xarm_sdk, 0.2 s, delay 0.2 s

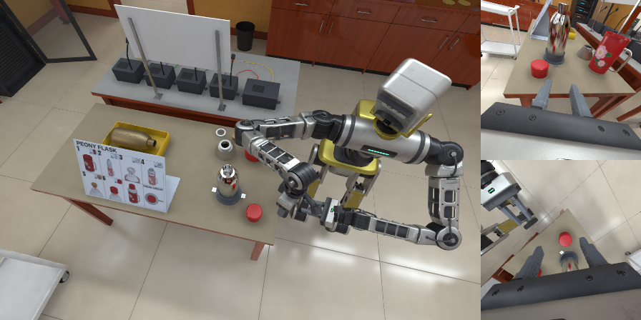R 383 -271 327, 0 0 -100, 93 -38 0, 70. L 284 -174 147, -14 -93 -34, -99 15 0, 36. Base. Camera 721 -352 1089, -51 -14 -85, -30 95 2
right.set_servo_cartesian([383.4, -270.9, 326.6, 179.7, 0.0, 67.7])
right.set_gripper_position(543)
left.set_servo_cartesian([284.2, -173.7, 147.4, -179.7, -70.3, -99.1])
left.set_gripper_position(276)
base.move(0.0, 0.0, 0.0)

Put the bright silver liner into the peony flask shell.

right.set_servo_cartesian([383.3, -270.9, 326.6, 179.7, 0.1, 67.7])
left.set_servo_cartesian([284.1, -173.6, 147.5, -179.6, -70.3, -99.1])
base.move(0.0, 0.0, -14.8)
